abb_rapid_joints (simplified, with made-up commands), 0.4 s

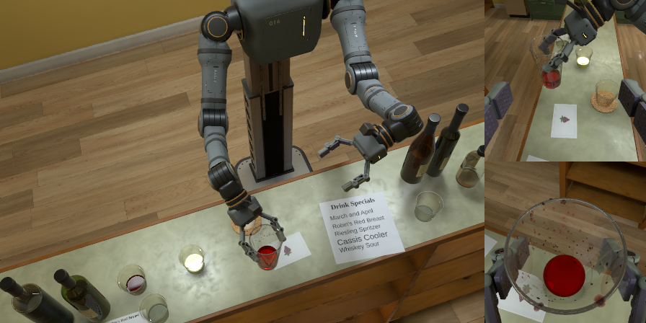R joints 45 18 75 36 -73 -23, 756 -284 1287, 74 28 -61, 35 -94 0, 81. L joints 63 -10 59 60 -90 125, 669 -79 1424, 13 -93 -35, -99 -14 0, 106. Torso joints 942. Camera 1261 -418 2504, -54 10 -83, 30 95 -8
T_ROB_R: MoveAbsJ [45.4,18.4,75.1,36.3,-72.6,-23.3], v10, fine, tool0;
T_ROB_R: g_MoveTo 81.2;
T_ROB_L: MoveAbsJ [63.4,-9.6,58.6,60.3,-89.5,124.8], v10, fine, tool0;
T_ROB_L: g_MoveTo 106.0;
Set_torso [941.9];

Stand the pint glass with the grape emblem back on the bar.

T_ROB_R: MoveAbsJ [42.3,17.7,70.1,26.2,-61.6,-14.2], v200, fine, tool0;
T_ROB_R: g_MoveTo 69.9;
T_ROB_L: MoveAbsJ [63.2,-9.6,59.0,60.4,-89.6,125.0], v10, fine, tool0;
